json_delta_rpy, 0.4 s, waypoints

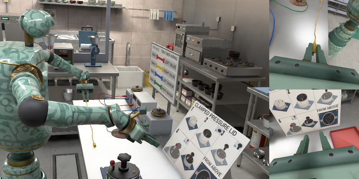R 536 -441 192, 83 1 -56, 1 -100 -1, 34. L 373 417 65, 0 -83 -55, -100 0 0, 13. Base. Camera 154 -1380 708, 28 91 -29, 96 -27 7

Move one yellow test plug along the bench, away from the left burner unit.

{"right": {"position": {"x": 0.4, "y": -0.2, "z": -0.1}}, "left": {"position": {"x": -1.6, "y": 32.3, "z": -42.0}, "rotation": {"roll": 0.9, "pitch": 0.3, "yaw": -0.3}, "grip": 0.00}}
